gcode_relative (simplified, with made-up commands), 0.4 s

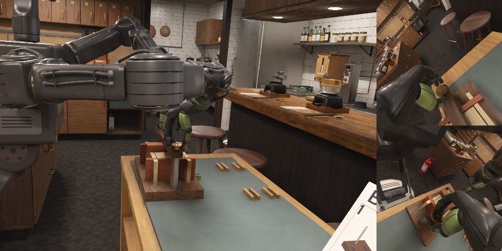R 413 -122 173, -1 1 -100, -47 89 1, 36, tips 15 21 125, 24 72 126, 6 72 126, -10 41 66, -21 39 60. L 422 134 173, 0 0 -100, -15 -99 0, 35, tips 15 -22 124, 24 -71 125, 6 -72 126, -10 -41 66, -21 -40 59. Base. Camera 179 -949 422, 29 93 -22, 96 -29 7

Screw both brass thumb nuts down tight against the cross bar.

T1 G91 G1 X-0.2 Y0.3 Z-0.2 A0.0 B0.0 C0.3 S33.5
T1 M100 (thumb) -0.1 2.9 0.0
T1 M100 (index) 0.0 -3.9 0.0
T1 M100 (middle) 0.0 -2.9 0.0
T2 G91 G1 X-0.4 Y0.3 Z0.2 A0.0 B0.0 C0.4 S33.3
T2 M100 (thumb) -0.1 -1.6 0.0
T2 M100 (index) 0.0 2.1 0.0
T2 M100 (middle) 0.0 3.0 0.0
T2 M100 (ring) 0.0 1.0 0.2
T2 M100 (little) -0.4 1.1 0.8
